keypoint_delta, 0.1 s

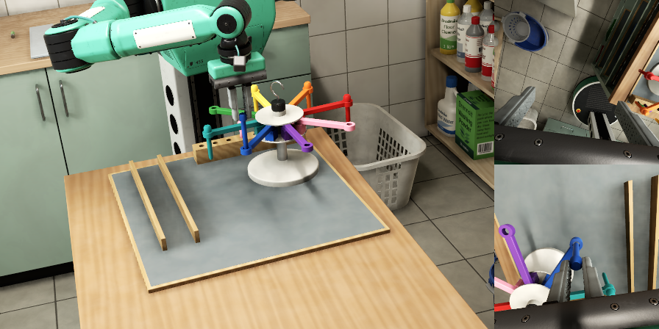R -75 702 1586, 1 100 -1, -96 0 -30, 16. L 372 556 1897, 0 100 0, -90 0 -44, 110. Base. Camera 1794, -4 46 89, 100 9 0

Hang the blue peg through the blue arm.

R498516500486499495517499505 L499499500500501501500501501 B500500500
